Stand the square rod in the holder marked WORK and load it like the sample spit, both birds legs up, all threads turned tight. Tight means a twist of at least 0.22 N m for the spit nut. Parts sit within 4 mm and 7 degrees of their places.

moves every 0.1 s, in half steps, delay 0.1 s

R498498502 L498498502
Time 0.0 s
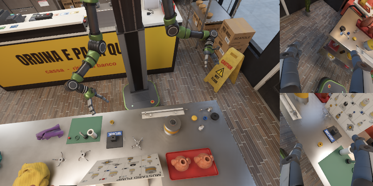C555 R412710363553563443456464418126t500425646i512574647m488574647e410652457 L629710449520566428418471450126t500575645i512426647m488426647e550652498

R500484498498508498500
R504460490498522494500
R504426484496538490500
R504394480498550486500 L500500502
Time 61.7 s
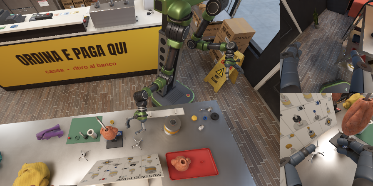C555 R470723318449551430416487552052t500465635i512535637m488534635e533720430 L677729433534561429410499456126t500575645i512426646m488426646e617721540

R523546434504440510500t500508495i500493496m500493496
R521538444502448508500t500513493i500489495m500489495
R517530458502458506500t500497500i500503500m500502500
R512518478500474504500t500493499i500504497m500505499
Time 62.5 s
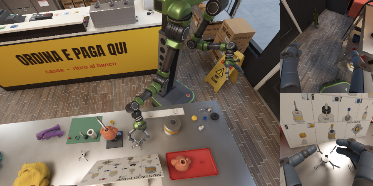C555 R476733305479549416403479512046t500468629i512531631m488531630e525715420 L677729433534561429410499456126t500575645i512426646m488426646e617721540

hold
hold
R500498502
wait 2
R496524504t500501500i500499500m500499500
R492548506t500504499i500497499m500497499
R490564508500500498500t500502500i500498500m500499500
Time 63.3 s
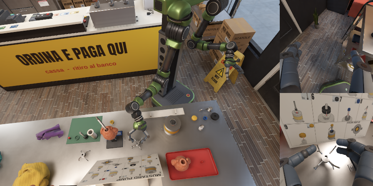C555 R475736305478550416403479512044t500469629i512530630m488530630e524715420 L677729433534561429410499456126t500575645i512426646m488426646e617721540

R492562506t500500501i500499500
R496556504t500499501i500501501
R500548504i500501500
R500532504
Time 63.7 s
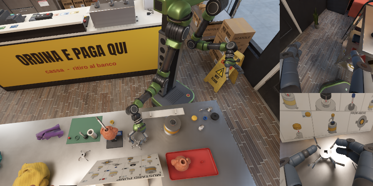C555 R474746305479550416403479512043t500469630i512530631m488530630e524715421 L677729433534561429410499456126t500575645i512426646m488426646e617721540

hold
hold
Rt500505500i500496500m500496500
Ri500490500m500495500
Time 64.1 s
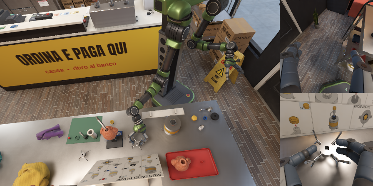C555 R474749306479550416403479512043t500469630i512530630m488530631e524715421 L677729433534561429410499456126t500575645i512426646m488426646e617721540

Rt500505500i500495500m500495500
Rt500505500i500495500m500495500
Rt500505500i500497500m500495500
Rt500501499i500499500m500499500
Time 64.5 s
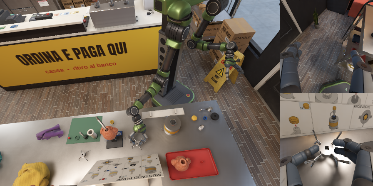C555 R474749306479550416403479512030t500476630i512523630m488524630e524715421 L677729433534561429410499456126t500575645i512426646m488426646e617721540

Rt500506497i500495499m500496499
Rt500512493i500491496m500492496
R500494502t500515492i500489495m500488495
R500472502t500510495i500493497m500489495
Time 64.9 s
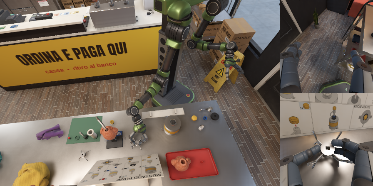C555 R474749306479550416403479512021t500482627i512516628m488523630e524715421 L677729433534561429410499456126t500575645i512426646m488426646e617721540

R502448502t500506498i500497500m500489496
R502430502t500502501i500502502m500490497
R502430502t500500501i500504502m500492497
R500450502t500499501i500505502m500493497
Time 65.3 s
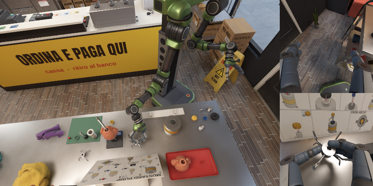C555 R474739306479550416403479512020t500482628i512513628m488523631e524715421 L677729433534561429410499456126t500575645i512426646m488426646e617721540

R500474502500500500500t500500501i500504502m500494498
Rt500500501m500495498
Ri500502501m500496498
Rt500501500i500502501m500497499
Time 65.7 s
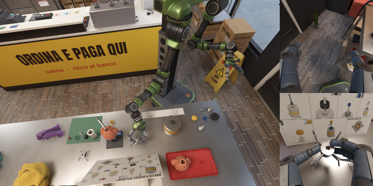C555 R474736305479550416403479512024t500479630i512517630m488522631e524715420 L677729433534561429410499456126t500575645i512426646m488426646e617721540

R498492504500504500500m500498499
R490464504500516500500
R482430506500530502500t500501499i500501500
R472394510500546502500
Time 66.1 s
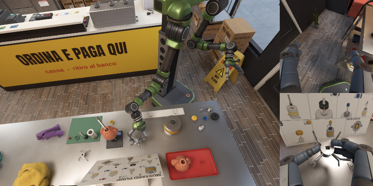C555 R473734306474550417404479517025t500479630i512518630m488522631e525715421 L677729433534561429410499456126t500575645i512426646m488426646e617721540

R464372513500558502500
R460358515500564502500
R460354515498566502500t500502499m500497499
R460354513498566502500i500499500
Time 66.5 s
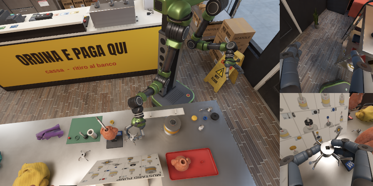C555 R466712308448550431415478548025t500479630i512519630m488522631e526715418 L677729433534561429410499456126t500575645i512426646m488426646e617721540

R458356513496568502500t500503499
R456358515496568502500
R456360515496566502500
R456360517496566502500t500501500
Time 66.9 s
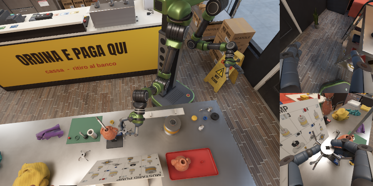C555 R458688310425549456441478577024t500479629i512518630m488522631e524708406 L677729433534561429410499456126t500575645i512426646m488426646e617721540

R454362517498566502500i500501500
R450364517498566500500m500498499
R450368515498564500500
R454386515498556502500t500500499
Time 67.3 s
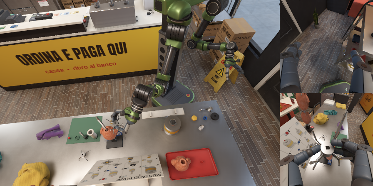C555 R448662314413548491479479596024t500479630i512519630m488522631e519694389 L677729433534561429410499456126t500575645i512426646m488426646e617721540

R462408513498544502500
R476444510500526502500
Rt500502499i500499500m500497499
Rt500505498i500498499m500496498
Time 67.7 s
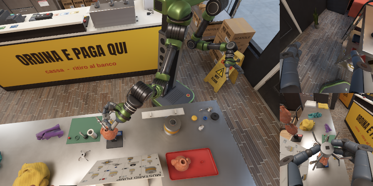C555 R443650315412548508498480598025t500478629i512519630m488522631e517683381 L677729433534561429410499456126t500575645i512426646m488426646e617721540

R500496504t500506498i500497499m500495498
Rt500504499
Rt500502500i500499500m500496499
Rt500501500i500501500m500497499
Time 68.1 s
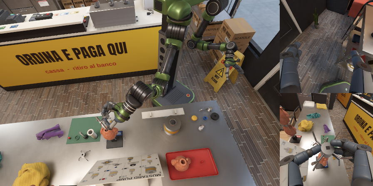C555 R443650315412547509499479598022t500480629i512516629m488522631e517683381 L677729433534561429410499456126t500575645i512426646m488426646e617721540

R486498506500502502500t500501500
R460498507502508504500t500501500i500502501
R436500509506512504500t500501500m500498499
R426500511506514504500t500500499
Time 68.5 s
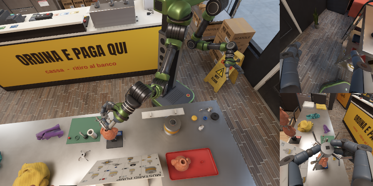C555 R439650316412546512502478598024t500479630i512518630m488522631e514682381 L677729433534561429410499456126t500575645i512426646m488426646e617721540

R438502511506512504500i500501500
R462506507
R484510506t500501500
R494510504t500503500i500499500m500497499
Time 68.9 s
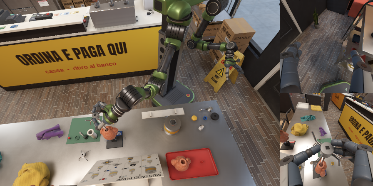C555 R429651317412544519508475597025t500478629i512519630m488522631e511679381 L677729433534561429410499456126t500575645i512426646m488426646e617721540

R498510504t500504498i500498499m500496498
R500510504t500504498
R500508504t500503499i500499500m500497499
Rt500501500
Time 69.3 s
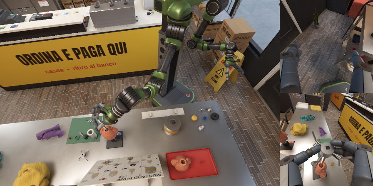C555 R429653317412544519508475597023t500480629i512517630m488522630e511681382 L677729433534561429410499456126t500575645i512426646m488426646e617721540

Ri500501500
R502498504i500501500
Rt500501500m500498499
hold
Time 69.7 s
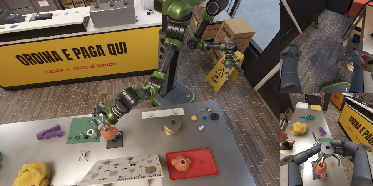C555 R429654317412544519508475597024t500479629i512518630m488522631e511681382 L677729433534561429410499456126t500575645i512426646m488426646e617721540

Ri500501501
Rt500501500
R502496504
hold
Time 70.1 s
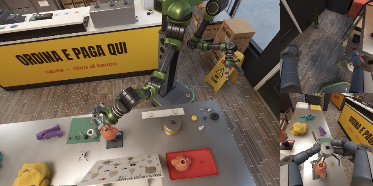C555 R429654317412544519508475597024t500479630i512518631m488522631e511681382 L677729433534561429410499456126t500575645i512426646m488426646e617721540

hold
R500528504500500502500
R500560504
R500592504500500504500t500501499
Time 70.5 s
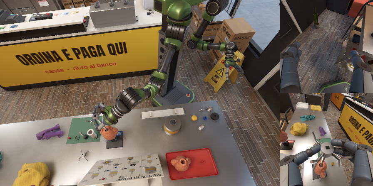C555 R429656317412543519508475597024t500479630i512519631m488522631e512683383 L677729433534561429410499456126t500575645i512426646m488426646e617721540

R500604504498498504500
R500612504498498504500
R502614504498498504500
R502614502500498504500m500499500
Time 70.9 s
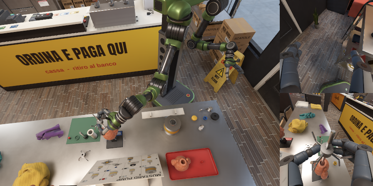C555 R429675317411541518508476597024t500479630i512519631m488522631e516693390 L677729433534561429410499456126t500575645i512426646m488426646e617721540

R502610502500498504500
R500594502500498504500
R500574504
R500552504
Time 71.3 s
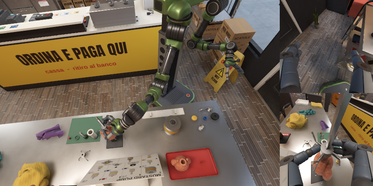C555 R429695317409539517508476597025t500479630i512519631m488522631e520700396 L677729433534561429410499456126t500575645i512426646m488426646e617721540

R500536504
R500520504
hold
hold
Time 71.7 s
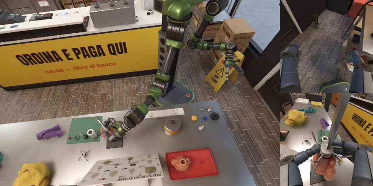C555 R429700317409539517508476597025t500479630i512519631m488522631e520701397 L677729433534561429410499456126t500575645i512426646m488426646e617721540

R502498502
hold
hold
Rt500501500m500499500
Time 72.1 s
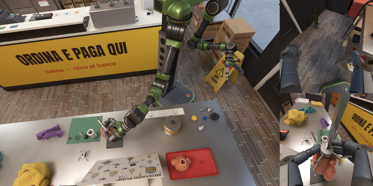C555 R429700317409539517508476597025t500479630i512519631m488522631e520701397 L677729433534561429410499456126t500575645i512426646m488426646e617721540

Rt500499500i500501500m500501500
Rt500497500i500503500m500502500
Rt500496500i500504500m500504500
Rt500495500i500505500m500505500
Rt500492500i500510500m500508500
Rt500493500m500505500
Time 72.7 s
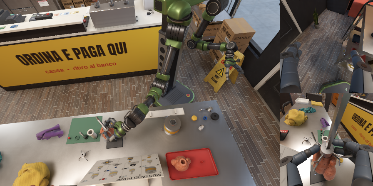C555 R429700317409539517508476597034t500474630i512523631m488527631e520701397 L677729433534561429410499456126t500575645i512426646m488426646e617721540

hold
hold
hold
hold
R500464504
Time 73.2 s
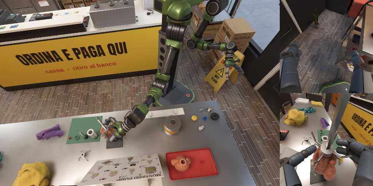C555 R429700317409539517508476597046t500468630i512531631m488531631e520701397 L677729433534561429410499456126t500575645i512426646m488426646e617721540

R504432502
R530414499
R564424491
R596452486498498500500
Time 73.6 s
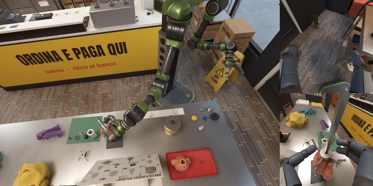C555 R433688317409539517508476597046t500468630i512531631m488531631e521699394 L677729433534561429410499456126t500575645i512426646m488426646e617721540

R618476478498496498500t500496503i500504503m500504503
R632502474496490496500t500488514i500512514m500512514
R641516470494484494500t500485515i500518515m500518515
R645524468492480492500t500478511i500520510m500520510
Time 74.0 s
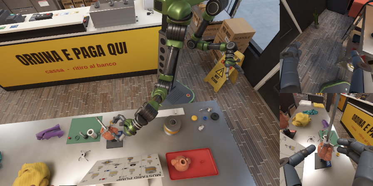C555 R452686312409540512503478597063t500460639i512540640m488539641e530702394 L677729433534561429410499456126t500575645i512426646m488426646e617721540

R647526469492480492500i500518504m500519503
R647526469492480492500t500486501i500513501
R647526467492478492500i500507500
R645528466492478492500
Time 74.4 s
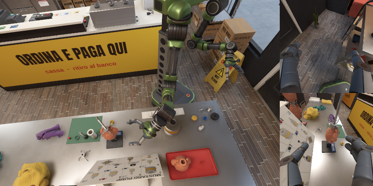C555 R478691305411545499490483598104t500440646i512560647m488560647e541706397 L677729433534561429410499456126t500575645i512426646m488426646e617721540

R645528462492478490500
R643532460492478490500
R641536456492476490500
R637544454492476490500
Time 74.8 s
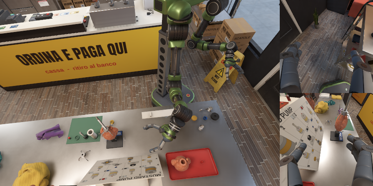C555 R503697298414549485476488596107t500437646i512562647m488561646e549708399 L677729433534561429410499456126t500575645i512426646m488426646e617721540

R633548450492476492500
R629556444492476492500
R623562440492476492500
R617568436494476490500
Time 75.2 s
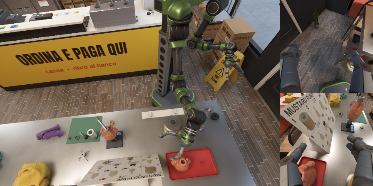C555 R526706287420552471463494593107t500437646i512562647m488562646e556708399 L677729433534561429410499456126t500575645i512426646m488426646e617721540

R607570436494478490500
R589562444494482492500
R567552455496486494500
R538530475
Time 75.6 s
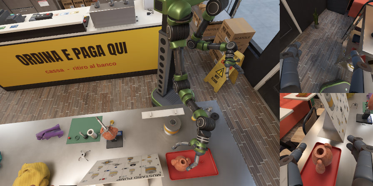C555 R545719275427555460451499587108t500437646i512562647m488562646e561705396 L677729433534561429410499456126t500575645i512426646m488426646e617721540

hold
R504502500
R500498502498498498500
hold
